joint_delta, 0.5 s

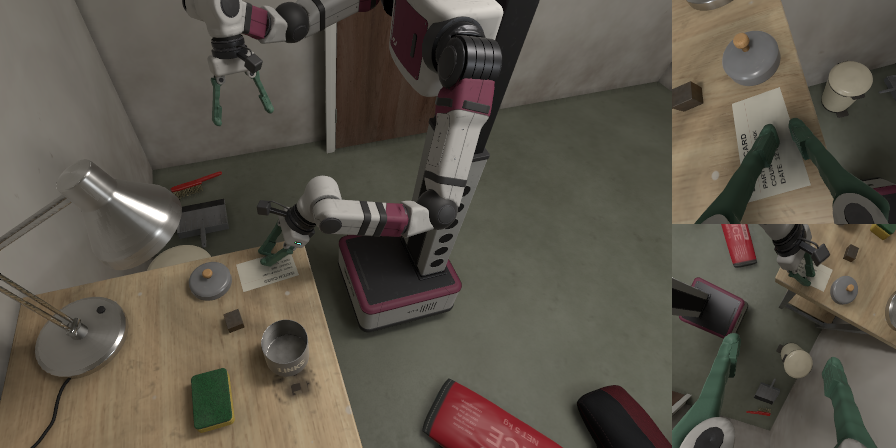R joints 79 -4 50 -149 114 -65, 508 86 1137, -1 28 -96, 98 20 5, 100. L joints 12 32 95 -152 66 6, 521 294 898, 64 0 -76, 0 -100 -1, 15. Torso joints 817. Camera 523 856 1690, -18 -60 -78, -96 27 1

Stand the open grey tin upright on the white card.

R499500503500501501500 L493522543513531527539
